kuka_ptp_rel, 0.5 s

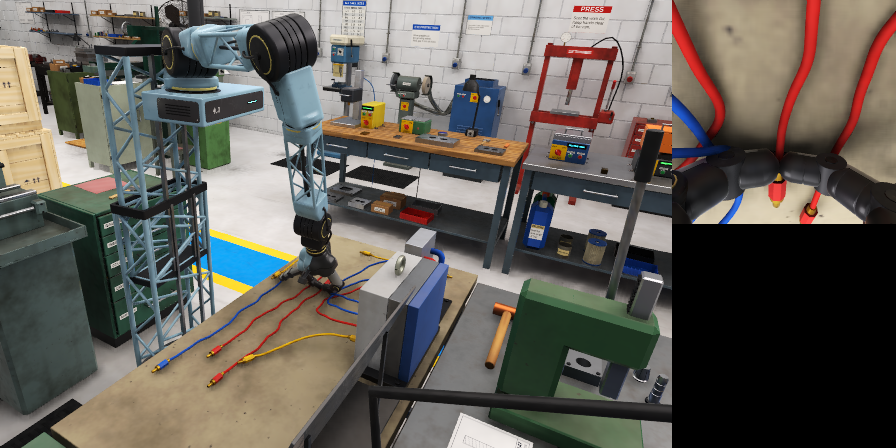R joints 33 80 16 110 -113 -3 -86, 513 -38 6, -1 36 -93, -98 16 7, 0, tips 0 -16 157, 30 127 155, 0 7 159, -30 105 172. Torso joints 877. Base. Camera 925 -1160 746, -29 87 -40, 94 34 5

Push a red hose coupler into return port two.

PTP_REL {A1 1.95, A2 -3.23, A3 3.00, A4 4.09, A5 1.73, A6 2.96, A7 1.41}
SET_index({index_x 0.0, index_y -1.5, index_z 1.3})
